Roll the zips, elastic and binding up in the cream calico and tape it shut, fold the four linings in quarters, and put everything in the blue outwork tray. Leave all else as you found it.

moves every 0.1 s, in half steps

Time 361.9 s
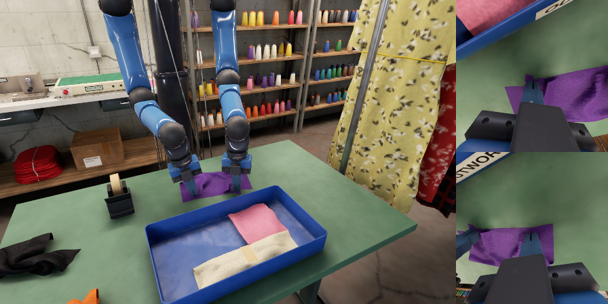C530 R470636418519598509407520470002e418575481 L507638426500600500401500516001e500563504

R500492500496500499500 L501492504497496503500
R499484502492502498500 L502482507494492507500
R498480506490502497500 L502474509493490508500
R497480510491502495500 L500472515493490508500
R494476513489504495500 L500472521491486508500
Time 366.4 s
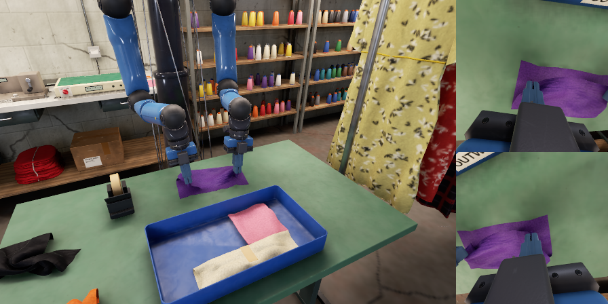C530 R465631425513599490405509469002e411581496 L508631442496599485405492469002e499579530

R507518477507500511500 L505516483511500497500
R508518480508498509500 L505516483511500499500
R507516483507500506500 L505514485511500499500
R503510490503500505500 L502508492
R501502498501500502500
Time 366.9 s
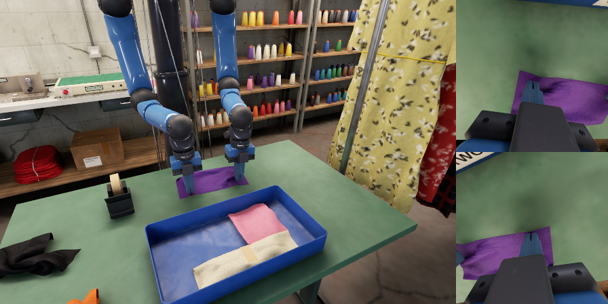C530 R467635420505600496405503469002e417577488 L509635437498600494405496469002e500574520

hold
hold
L500500500
hold
hold
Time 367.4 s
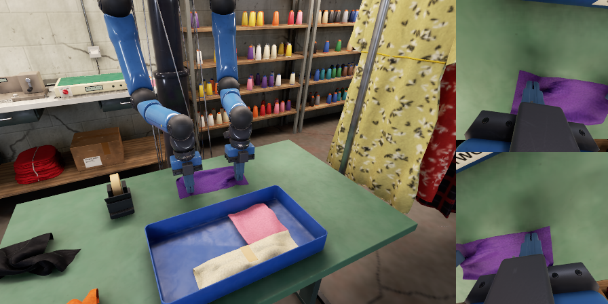C530 R467635420505600497405503469002e418577487 L509635438498600494405496469002e500574520

R501506498501500502500 L500506500502500499500
R501510498503500503500 L500510500505500497500
R501510498503500503500 L499510498505500497500
R500508500503500505500 L501510498504500499500
R500506500503500505500 L501506498504500499500
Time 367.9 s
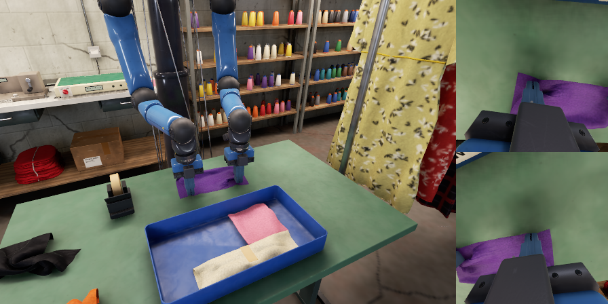C530 R467638420502600499405501469002e419576485 L509638437499600498405498469002e500573518

R500504500503500503506 L502504501505500497510
R496504501 L503504503504502499507
R494502498500500500509 L506502502502500501509
R494500498 L506502502
R494500498500500500505 L506502502500500500514
